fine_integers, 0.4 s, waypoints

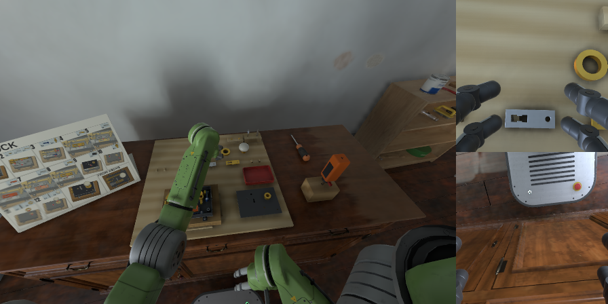R 181 -121 885, 0 0 -100, 9 100 0, 126, tips 18 -74 147, 18 74 147, -18 74 147, -18 -74 147. L 637 15 1022, 50 0 -87, 0 -100 0, 59, tips 18 37 147, 18 -37 146, -18 -37 146, -18 37 147. Base. Camera 110 -11 1600, 68 -8 -73, -12 -99 0
18074,-12110,88520,-1357,-31365,-55,12610,1842,-7386,14666,1842,7366,14673,-1842,7366,14673,-1842,-7367,14673,63684,1456,102216,30316,33,8119,5874,1842,3740,14664,1842,-3734,14645,-1842,-3712,14640,-1842,3714,14652,0,0,0

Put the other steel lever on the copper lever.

18108,-12112,88517,-1355,-31370,-50,12610,1842,-7381,14669,1842,7362,14675,-1842,7362,14675,-1842,-7362,14675,63593,1574,99641,30312,30,8122,5824,1842,3715,14661,1842,-3702,14642,-1842,-3720,14633,-1842,3725,14645,-2,-2,-1
